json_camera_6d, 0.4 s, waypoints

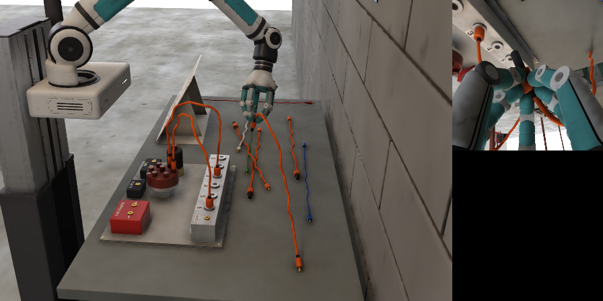R 89 -102 1566, -17 98 -4, 10 -2 -99, 18, tips 0 -17 147, 12 -4 146, 10 12 146, -11 14 146, -12 -4 146. Base. Camera 832, 0 -91 -42
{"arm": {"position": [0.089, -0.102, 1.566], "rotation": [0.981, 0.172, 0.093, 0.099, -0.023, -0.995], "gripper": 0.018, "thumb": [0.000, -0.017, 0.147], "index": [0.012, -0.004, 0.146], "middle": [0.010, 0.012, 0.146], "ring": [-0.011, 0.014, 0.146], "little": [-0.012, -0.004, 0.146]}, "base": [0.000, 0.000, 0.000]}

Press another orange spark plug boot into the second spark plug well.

{"arm": {"position": [0.040, -0.078, 1.641], "rotation": [0.994, 0.107, 0.004, 0.027, -0.217, -0.976], "gripper": 0.003, "thumb": [0.000, -0.009, 0.143], "index": [0.003, -0.001, 0.141], "middle": [0.003, 0.004, 0.141], "ring": [-0.004, 0.006, 0.141], "little": [-0.003, -0.001, 0.140]}, "base": [0.000, 0.000, 0.000]}
